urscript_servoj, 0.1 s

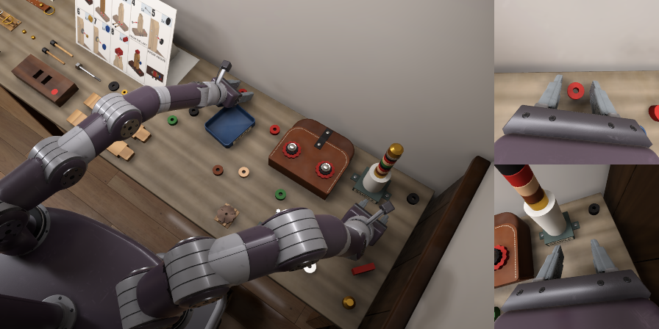R joints 46 44 33 78 128 26 27, 507 -533 77, 68 -20 -70, -27 -96 0, 53. L joints -16 93 -12 52 111 3 66, 740 -22 24, 70 -26 -67, -35 -94 -1, 53. Torso joints 778. Base. Camera 99 -408 1104, 35 21 -91, 45 -89 -4
servoj([0.7957, 0.7723, 0.5739, 1.3657, 2.2362, 0.4617, 0.4693]) # right
rq_move(111) # right
servoj([-0.2837, 1.6298, -0.2128, 0.9000, 1.9339, 0.0555, 1.1488]) # left
rq_move(112) # left
set_torso([0.778])
set_base([0.000, 0.000, 0.0000])

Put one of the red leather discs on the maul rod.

servoj([0.7955, 0.7548, 0.5141, 1.4310, 2.2139, 0.4536, 0.4939]) # right
servoj([-0.2834, 1.5882, -0.2158, 0.9343, 1.6596, 0.0549, 1.4235]) # left
set_torso([0.760])
set_base([0.000, 0.000, -0.0001])
